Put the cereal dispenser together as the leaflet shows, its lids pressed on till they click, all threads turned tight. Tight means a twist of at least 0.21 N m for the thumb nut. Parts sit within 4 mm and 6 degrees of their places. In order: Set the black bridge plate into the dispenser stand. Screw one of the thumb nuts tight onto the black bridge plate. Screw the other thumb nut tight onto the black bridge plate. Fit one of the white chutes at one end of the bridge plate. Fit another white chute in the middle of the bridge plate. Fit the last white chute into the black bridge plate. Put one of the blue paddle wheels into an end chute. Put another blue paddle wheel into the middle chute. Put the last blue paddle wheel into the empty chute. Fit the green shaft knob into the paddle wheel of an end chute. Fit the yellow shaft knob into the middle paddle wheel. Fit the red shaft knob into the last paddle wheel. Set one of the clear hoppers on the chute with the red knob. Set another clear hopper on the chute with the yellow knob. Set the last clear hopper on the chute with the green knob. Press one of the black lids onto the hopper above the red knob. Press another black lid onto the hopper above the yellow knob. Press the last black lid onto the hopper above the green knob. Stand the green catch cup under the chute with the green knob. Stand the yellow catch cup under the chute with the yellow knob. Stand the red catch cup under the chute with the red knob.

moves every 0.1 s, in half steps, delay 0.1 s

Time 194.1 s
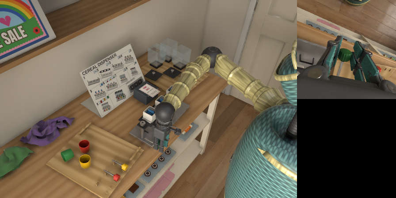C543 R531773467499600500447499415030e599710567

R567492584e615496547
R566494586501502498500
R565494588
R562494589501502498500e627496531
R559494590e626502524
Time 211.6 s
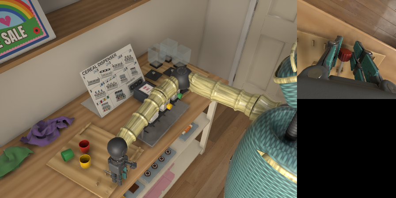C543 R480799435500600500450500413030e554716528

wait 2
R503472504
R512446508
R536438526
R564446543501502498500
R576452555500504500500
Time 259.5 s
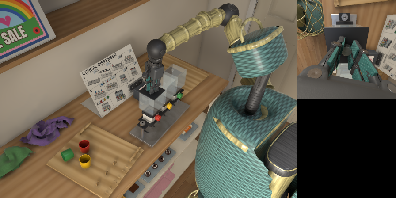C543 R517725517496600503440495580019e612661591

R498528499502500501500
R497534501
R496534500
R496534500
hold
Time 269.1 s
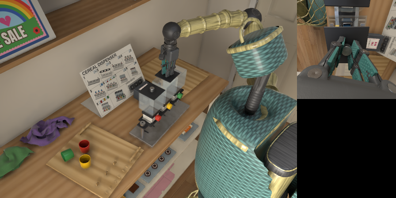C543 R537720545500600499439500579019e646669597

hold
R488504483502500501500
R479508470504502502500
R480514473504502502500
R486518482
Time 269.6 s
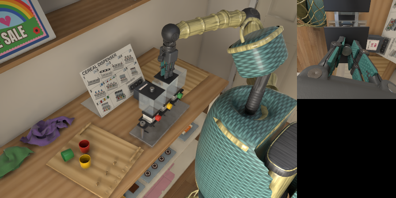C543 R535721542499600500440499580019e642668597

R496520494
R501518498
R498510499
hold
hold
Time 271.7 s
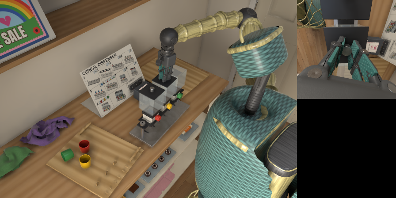C543 R533724540499600501440499580019e640669597

hold
R499504497
R501510498
R501510498
R498504499500500500521
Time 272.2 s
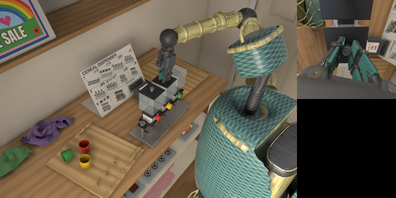C543 R533726540499600501440498580019e640669597

R498500499
hold
hold
R500494500
R502464505
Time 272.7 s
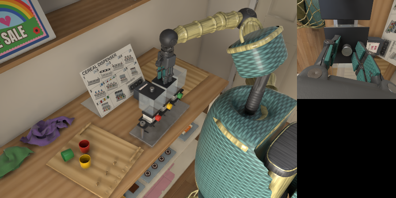C543 R533726540499600501440499580040e639669597

R503436517
R510438549
R516456583500502500500e552510502
R522480603e557526507
R522496608498502499500e553528505
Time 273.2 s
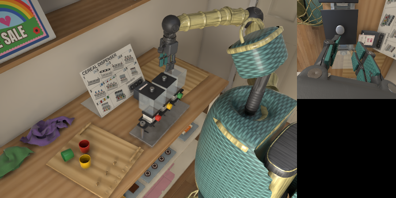C543 R536713553498600501440498580040e647667596

R520508604e548530505
R519516602503502499500e542530504
R520524602503502499500e540530503
R520532604
R519538600500502500500
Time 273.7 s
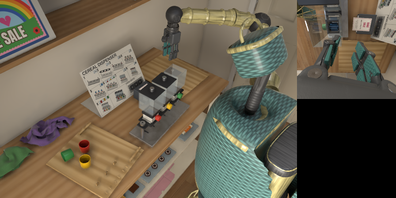C543 R542716581499600500441500581040e660675598

R519542597501504498500
R519546595
R518552593
R517558592502502501500e518534504
R516562589e514536504
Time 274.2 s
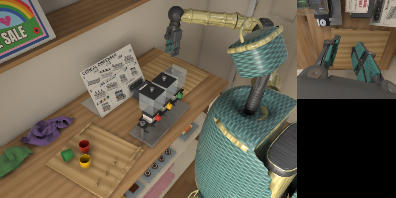C543 R547729608500600499443500582040e667682598

R517566585502502501500
R515568582503502499500
R514572579503502499500
R513576575502502501500
R514582573500502500500
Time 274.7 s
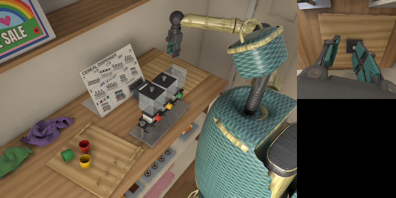C543 R552747630500600499445501583040e669690599

R514582569
R510586562503502499500e490536507
R509590557
R507598550502502501500
R507598541502502501500
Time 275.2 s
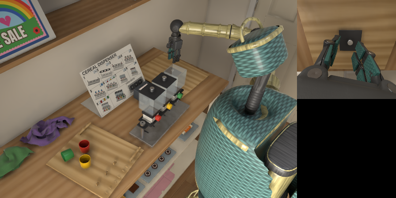C543 R556770648500600499446501584040e666699601

R503582526502502501500
R501560512
R499534502
hold
R499500497
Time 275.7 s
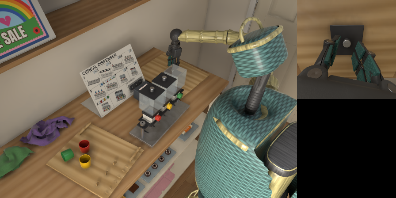C543 R557787653500600499447501585040e663705602

hold
R499502497
R498522499
R498544499
R500554500
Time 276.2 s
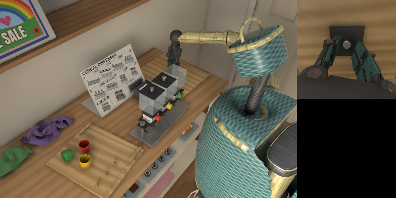C543 R557790653500600499447501585040e663706602

R500544500
R499526497
R499506497503500499500
hold
R498498499500500500460
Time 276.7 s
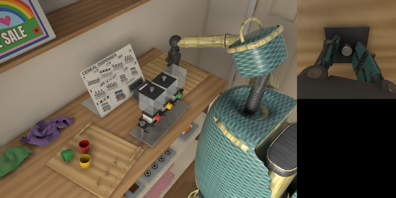C543 R557798653500600500447500585040e661709602

hold
hold
hold
hold
hold
hold
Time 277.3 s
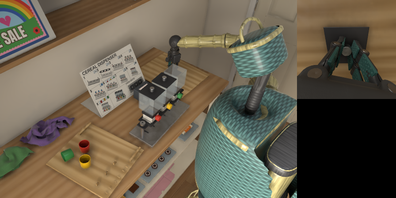C543 R557798653500600500447500585019e661709602

hold
R500468496e510494498
R499436493e514486498
R500410482500498500500
R499402469
R499400460500498500500
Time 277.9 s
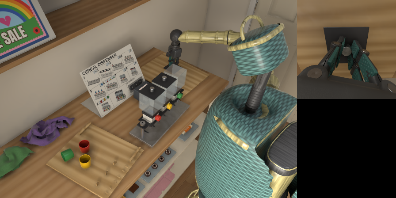C543 R557784651500600500446500584019e664705602

R498402453
R499404446498498499500
R497404441
R497408437498498499500e514478493
R496412434498496499500
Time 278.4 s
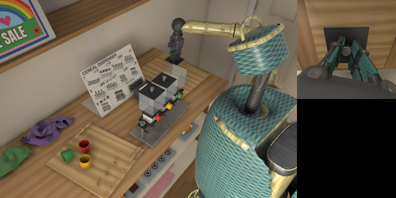C543 R556758637499600500445499584019e671696600

R497416430
R497418426499498497500
R495422420
R495424416498498499500
R496430414
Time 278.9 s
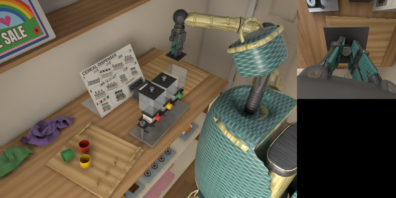C543 R555736618500600501443499582019e674689598

R497436412498498499500
R495442407498496499500
R495446403e493480497
R495454398498498499500e490480498
R496464396498498499500e486476498
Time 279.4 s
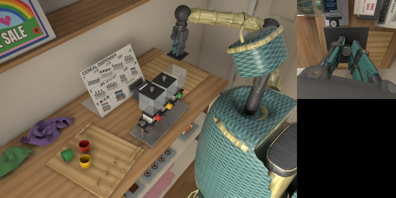C543 R554720594500600500442499581019e674682596

R495478394498498499500e482482500
R496494396498498499500e482484500
R496514419e484492501
R496526447
R498520475
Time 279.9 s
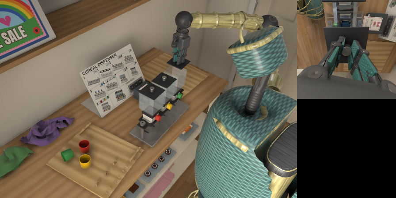C543 R553718569500600501440500580019e670677596

R499508493
R499500497
hold
hold
hold
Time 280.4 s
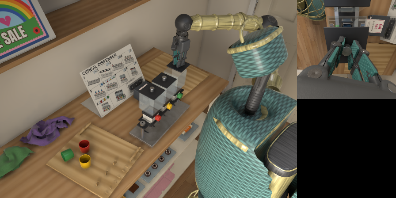C543 R553720567500600500440500580019e669678596

R487502485
R475506473501500498500
R477514474
R486518482
R496520494
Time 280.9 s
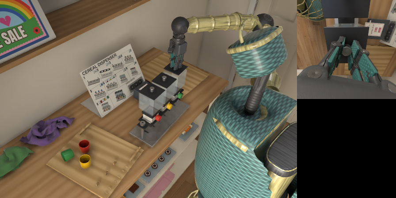C543 R549723563501600500440501580019e664676597

R500518500
R498510499
hold
hold
hold
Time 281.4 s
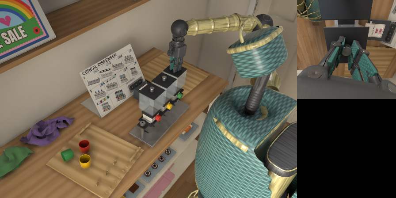C543 R549725563501600500440501580019e664677597

R500510500
R498518499
R498524499
R498530499
R498530499
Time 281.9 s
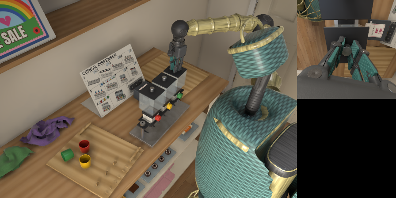C543 R549726563501600500440500580019e664677597

hold
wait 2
R498518499
R498504499
R498494499
R499486497
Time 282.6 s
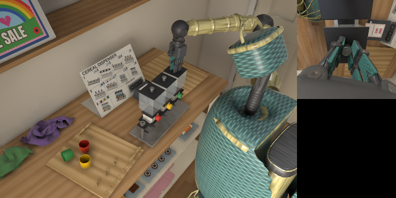C543 R549726563501600500440500580019e664677597

R499484497e497500501
hold
hold
hold
R501506498
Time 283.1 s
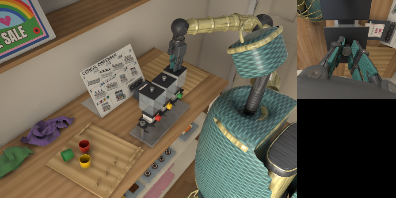C543 R549724563501600500440501580019e663677597

R502510496
R501508498
R500502500500500500521
R498500499
hold
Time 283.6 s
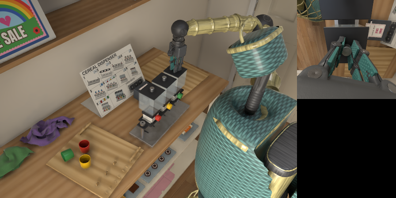C543 R549726563501600500440501580020e664677598

hold
R500496500
R500472500
R498446499
R499444497
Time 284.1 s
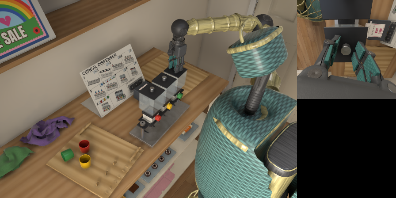C543 R549723563501600500440500580040e664676597

R499458497
R498476499
hold
hold
hold
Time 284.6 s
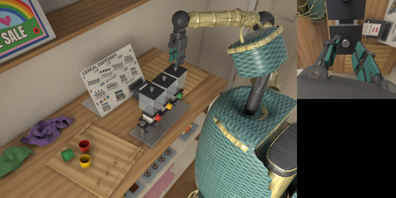C543 R549714563501600500440500580040e663672596

B498500504
B492500516
B484500532
R499498493 B476499548
R497498492 B469498561
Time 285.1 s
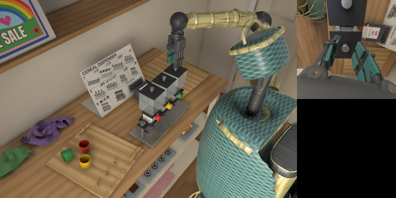C543 R545714558501600500437501578040e658672596

B465498568
B465498568
R501498498500498500500 B466498566
R500500500 B469498559
B475499547
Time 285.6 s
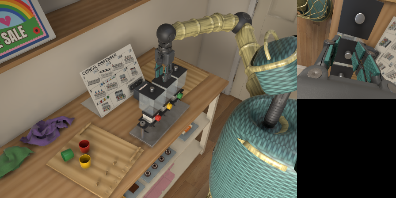C543 R529714526501600500420501560040e629672590

B483499530
R500500504 B492499515
R502502505500502500500
hold
hold
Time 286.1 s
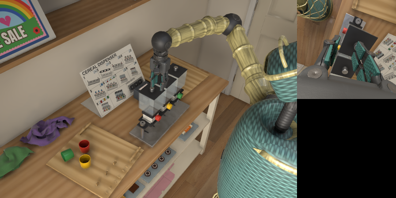C543 R524714512501600501414500552040e617672586

hold
hold
hold
R474500490501502498500 B500500500
R447502475503504499500
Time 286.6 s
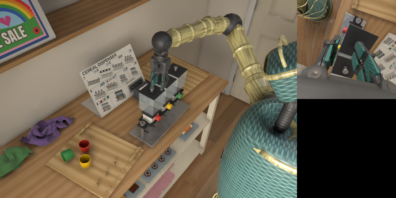C543 R525714512501600501415501552040e618672586

R422518463504506497500
R409534459505508498500
R406546460505508498500
R410550460503506499534e403508461
R410552460503506499500e406514460
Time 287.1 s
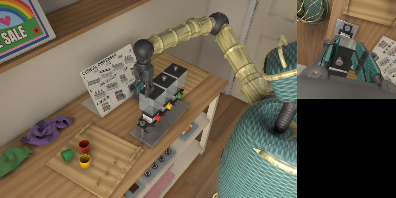C543 R505720504504600504418501557040e596668578

R409554459504508500500e409510455
R408554461504508500500e410512451
R410554460504508500500e414516448
R412556461504508500500e415518445
R413556464504506500500e418524444
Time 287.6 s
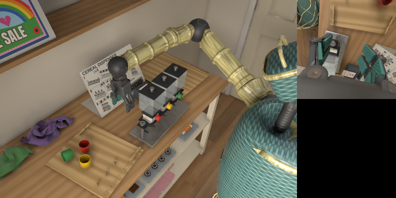C543 R480735494507600507422501563074e570672565

R411556463503506499500
R412558461503508499500
R412558461504508500500
R411556463504508500500
R411558463504506500500
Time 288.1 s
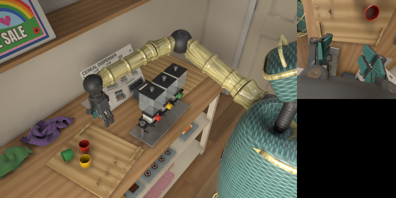C543 R456750484510599509426501568074e548679548

R414560462503506499500
R414558462503508499500
R412558461505508498500
R411560463505508498500
R414562462504506500500
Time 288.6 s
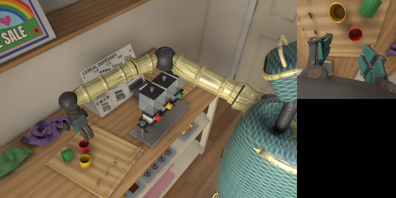C543 R432765475514598512431501573074e529690525

R415560465504506500500
R419556466504506500500
R430548470504506500500
R447538477504504502500
R472522489
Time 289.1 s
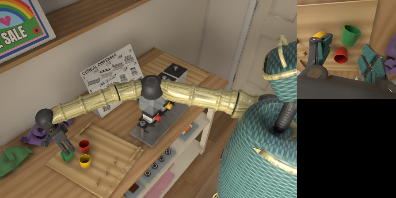C543 R410780465518597513436501577074e515707491

hold
R498498504
R499498502500500500500
hold
hold
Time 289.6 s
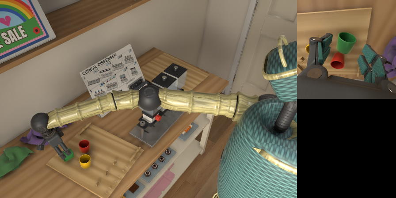C543 R407783464518597514437500577074e513711483

hold
hold
hold
R502498501
hold
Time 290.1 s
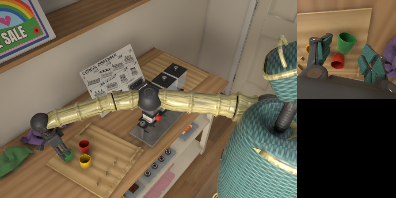C543 R407783464518597514437500577074e513711483

hold
hold
hold
R504526502
R507552503499500502500
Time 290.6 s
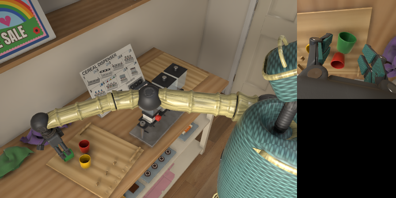C543 R407783464518597514437500577074e513711483

R505562503
R502552501
R502528496
R501508498
hold
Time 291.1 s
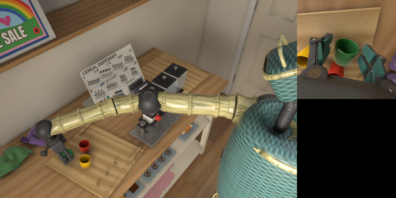C543 R408795464517598514437500577074e513717484

R501500503500498500460
R500500500500498500460
R500500500500500500460
R500500500500500500460
R500500500500500500490
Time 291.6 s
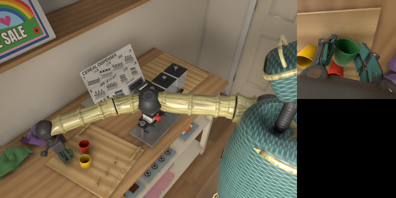C543 R408795465517598514436500577054e513717484

R500500500500500500490
R500500500500500500490
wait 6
R501500498
hold
hold
hold
R501476498
R501450498
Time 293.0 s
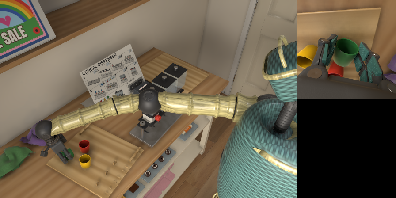C543 R408795464517598514436500577054e513717484

R500428500
R500422500
R500434500
R500450500
R500474500
